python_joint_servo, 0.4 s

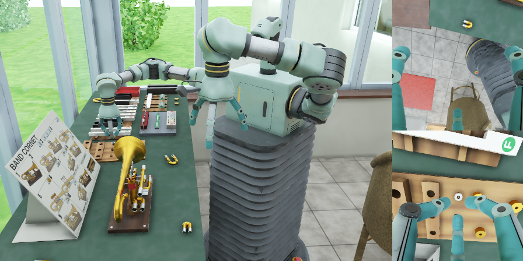R joints 102 84 -104 93 -123 106 38, 390 -565 65, 0 0 -100, -45 89 0, 26, tips 0 -21 146, 18 11 147, -18 11 147. L joints 129 24 -104 72 -104 130 -89, 516 152 361, 0 0 -100, 0 -100 0, 142, tips 0 82 147, 71 -41 147, -71 -41 147. Torso joints 263. Base. Camera 1134 663 735, -66 -62 -43, -69 73 0
right.servo_j([1.773, 1.466, -1.810, 1.624, -2.141, 1.851, 0.672])
right.gripper.move(0.026)
right.move_thumb(0.000, -0.021, 0.146)
right.move_index(0.018, 0.011, 0.147)
right.move_middle(-0.018, 0.011, 0.147)
left.servo_j([2.247, 0.410, -1.812, 1.257, -1.814, 2.263, -1.548])
left.gripper.move(0.142)
left.move_thumb(0.000, 0.082, 0.147)
left.move_index(0.071, -0.041, 0.147)
left.move_middle(-0.071, -0.041, 0.147)
torso.move(0.263)
base.move(0.000, 0.000, 0.000)

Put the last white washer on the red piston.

right.servo_j([1.733, 1.467, -1.818, 1.627, -2.118, 1.786, 0.704])
right.gripper.move(0.027)
right.move_index(0.018, 0.010, 0.147)
right.move_middle(-0.018, 0.010, 0.147)
